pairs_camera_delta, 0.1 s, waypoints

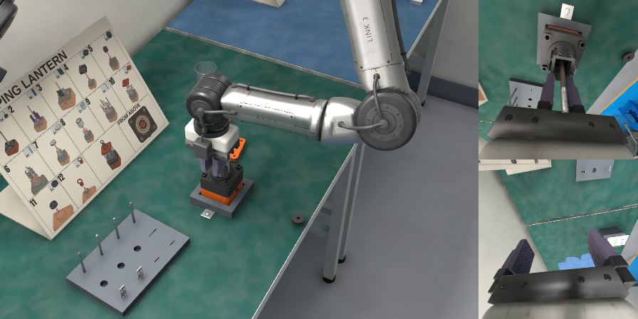R -439 -14 1002, 1 71 70, 88 32 -34, 94. L -52 10 1308, 1 71 70, 89 32 -34, 16. Base. Camera 1046, -1 -71 -70

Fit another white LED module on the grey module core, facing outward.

R: position x=+0 y=+0 z=+0 | L: position x=+0 y=+0 z=+1 rotation rx=+0.2 ry=+0.3 rz=+0.4 grip=+4 | base forward=-1 left=+0 turn_left=+0.0
